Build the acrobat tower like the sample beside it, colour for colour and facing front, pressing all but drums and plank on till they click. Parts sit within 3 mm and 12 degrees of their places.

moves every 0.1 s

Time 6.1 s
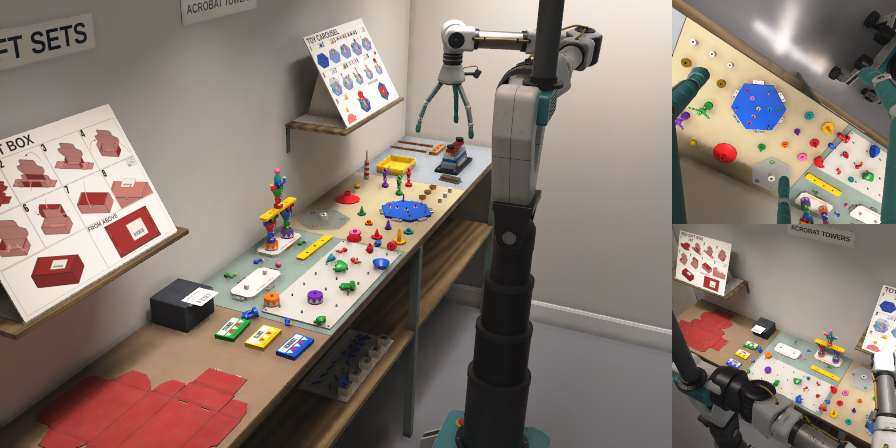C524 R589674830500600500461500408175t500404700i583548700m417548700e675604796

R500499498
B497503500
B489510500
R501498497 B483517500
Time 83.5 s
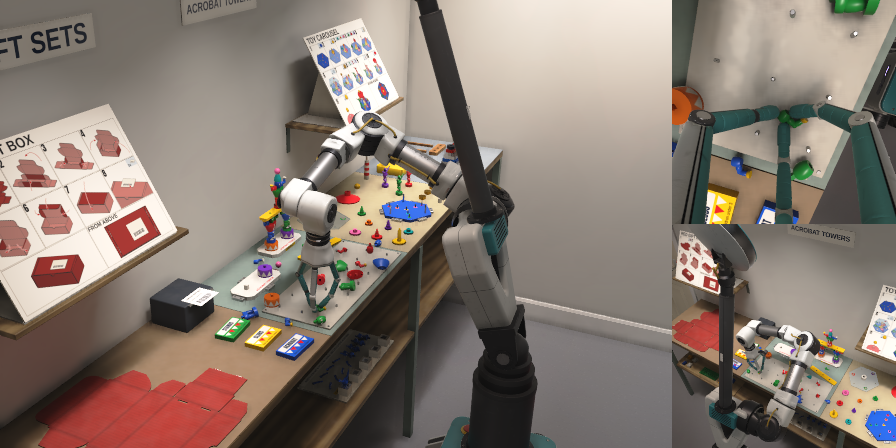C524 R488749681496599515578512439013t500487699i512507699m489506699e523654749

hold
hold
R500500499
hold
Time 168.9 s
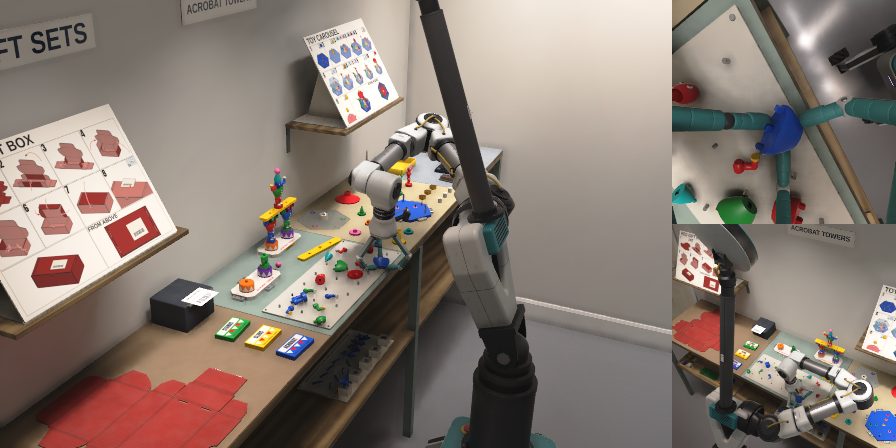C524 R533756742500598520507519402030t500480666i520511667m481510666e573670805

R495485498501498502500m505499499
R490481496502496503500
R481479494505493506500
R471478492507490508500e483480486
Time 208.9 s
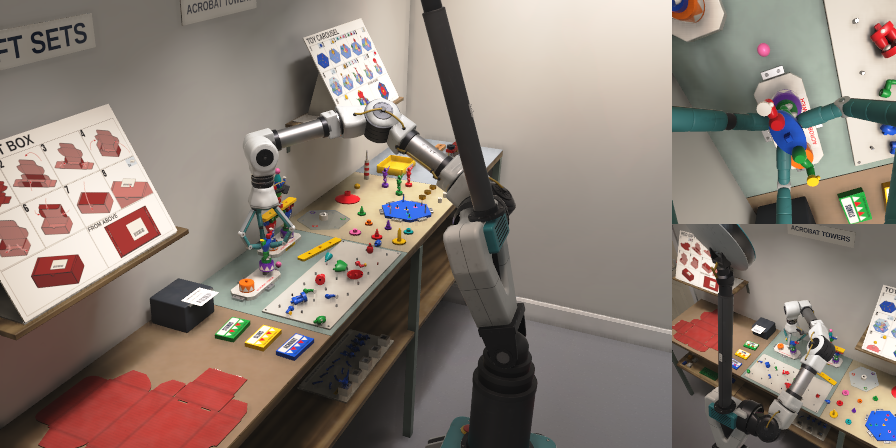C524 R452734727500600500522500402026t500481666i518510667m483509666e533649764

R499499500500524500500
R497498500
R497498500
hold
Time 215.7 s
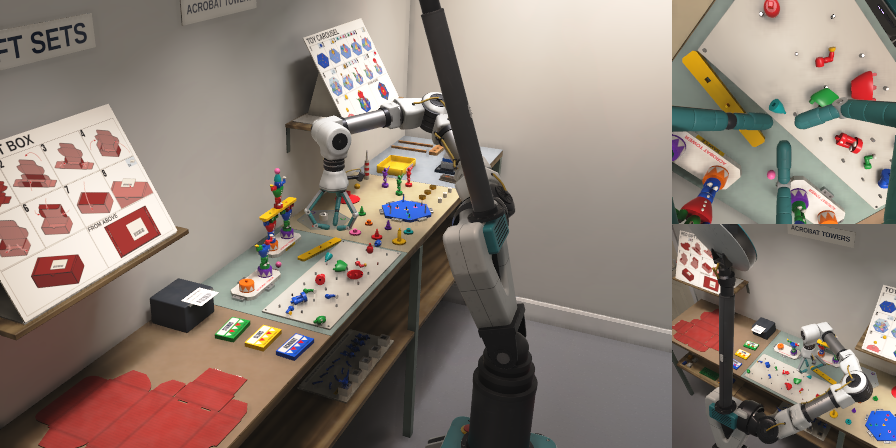C524 R502732753500600499480499402024t500481667i516509667m484509667e575653799

R565518530501510500500
R562522530501509500500
R554526526501508500500
R545529520501506500500
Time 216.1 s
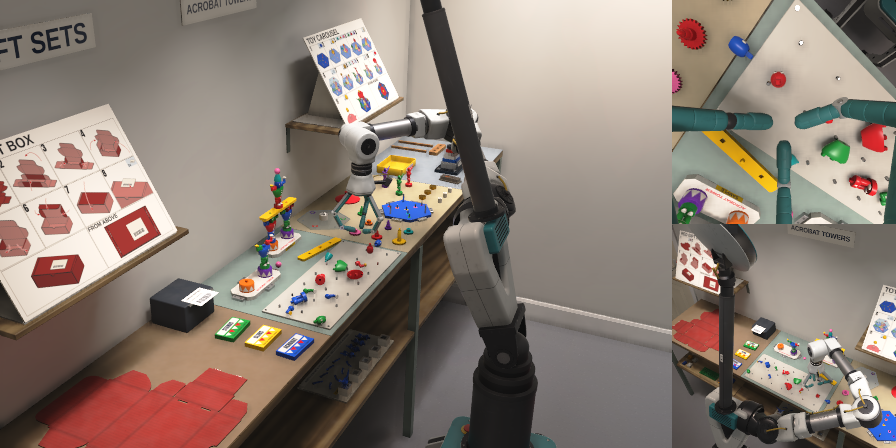C524 R520739762499600500471499404025t500481667i516509667m484509667e595665808

R531529513501505500500e532535512
R519526507e520529509
R509518503e510520506
Re505509503
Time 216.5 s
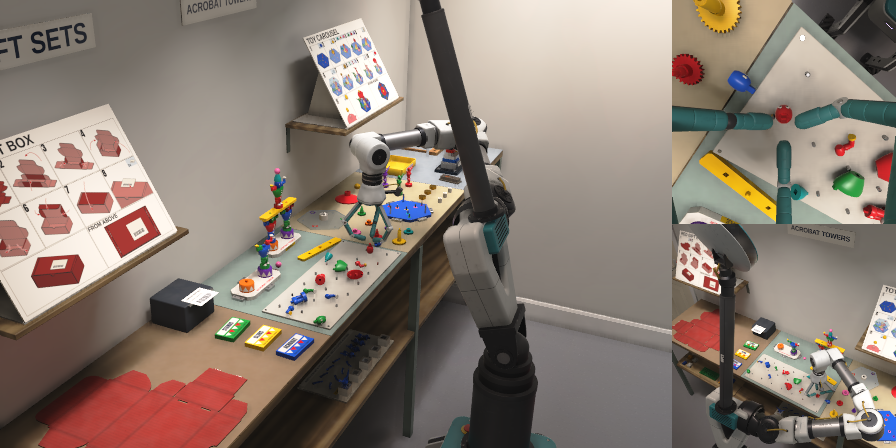C524 R526747765499600500468500405025t500481667i516509667m484509667e603674811

hold
hold
hold
hold
R501505499500503500500
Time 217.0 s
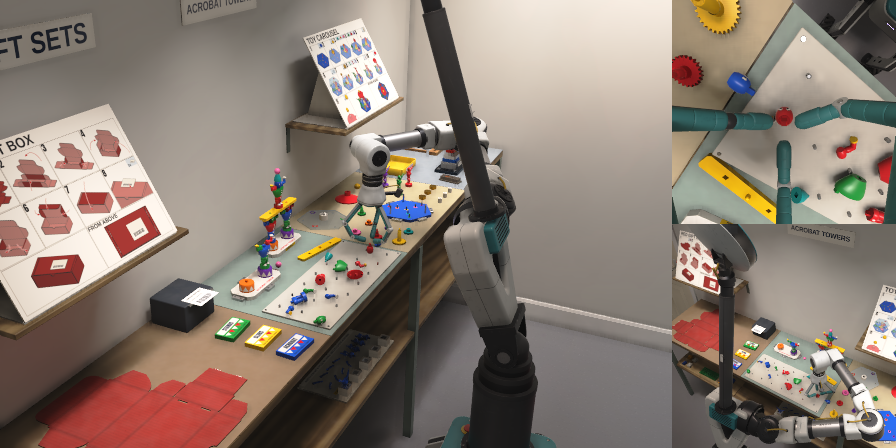C524 R526747765499600500468500405025t500481667i516509667m484509667e603674811

R501511499500507499500
R501518499500508499500
R500521499500507499500
R500517498
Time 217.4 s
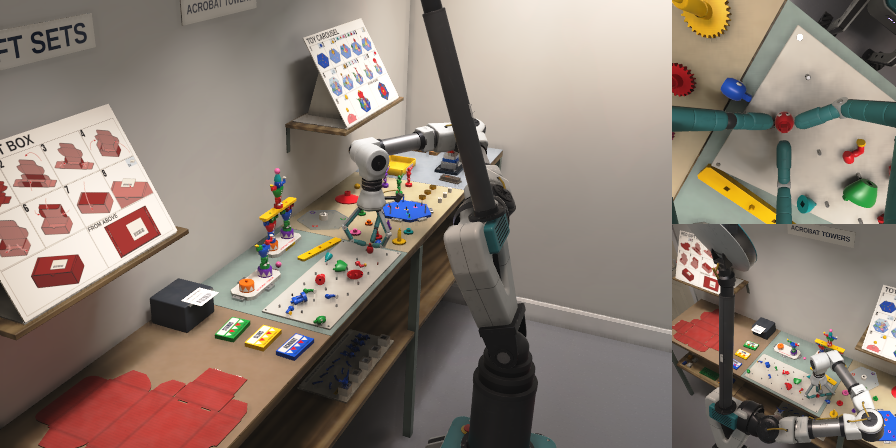C524 R526752765500600500462500408025t500481667i516509667m484509667e602675812

hold
hold
Rt500503500i498499500m502499500
Rt500505500i496498500m504498500
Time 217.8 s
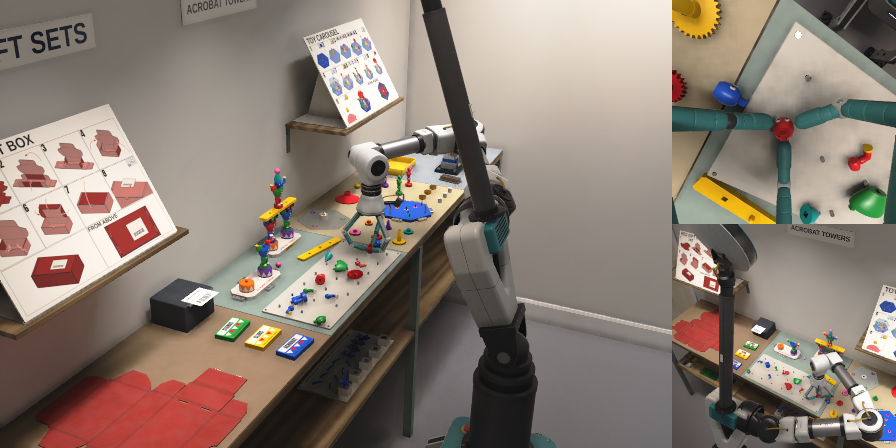C524 R526754765500600500460500408023t500482667i516509667m484509667e602676812

Rt500505500
Rt500505500i496498500m504498500
Rt500501500i499500500m501499500
Rt500502498i496498498m503498498
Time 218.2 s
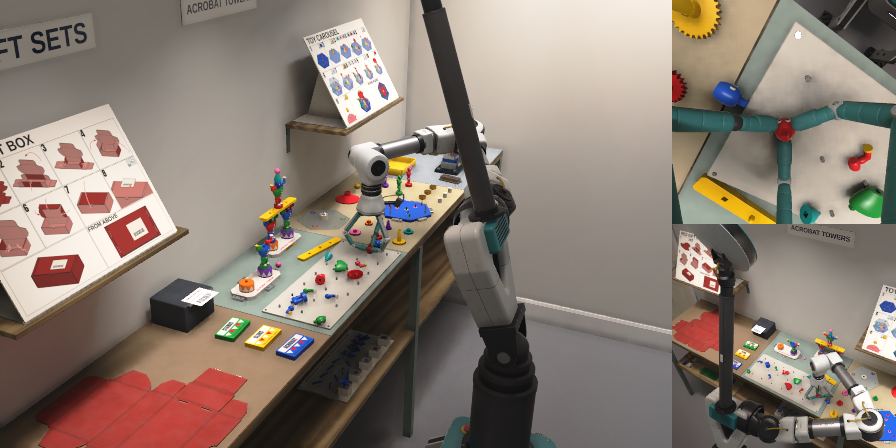C524 R526754765500600500460500408016t500487668i513508668m487508668e602676812

Rt500503497i495497497m505497497
Rt500504497
R501499499t500504499
Rt500503499
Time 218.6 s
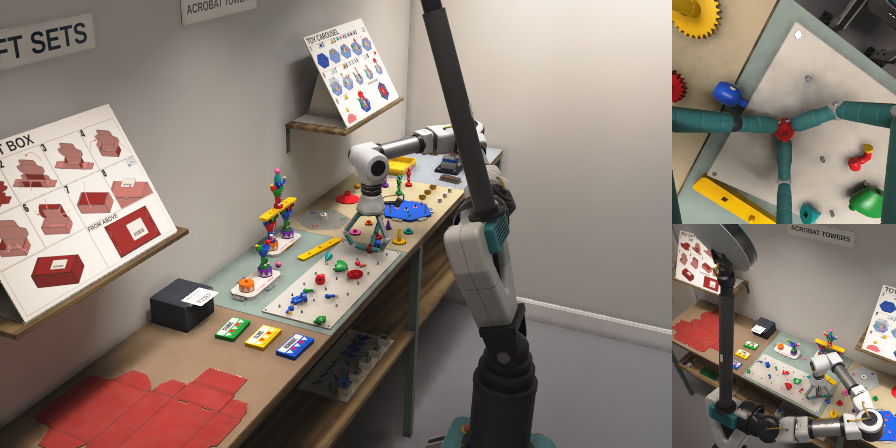C524 R526755765500600500460500408015t500487666i513507667m488508667e602676812

hold
hold
R500495499
R500491499
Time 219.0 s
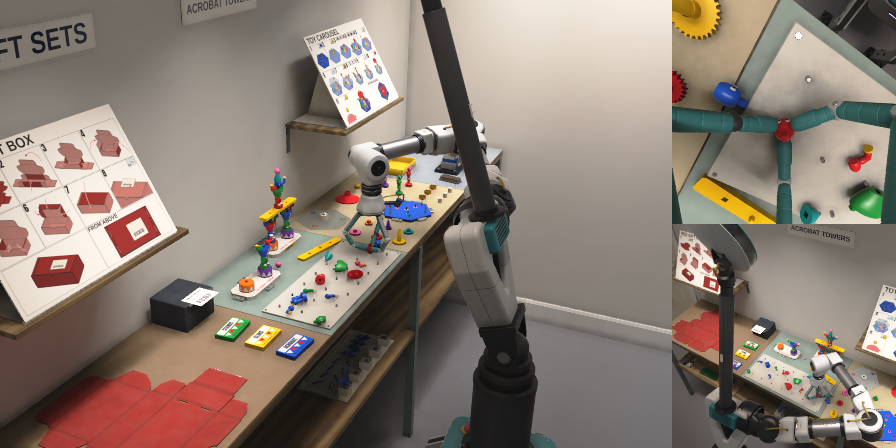C524 R526754765500600500460500408015t500487667i513507667m488508667e602676812

R497486497500497500500
R494483495500494500500
R488481492500488500500
R483480490500484500500e482488496
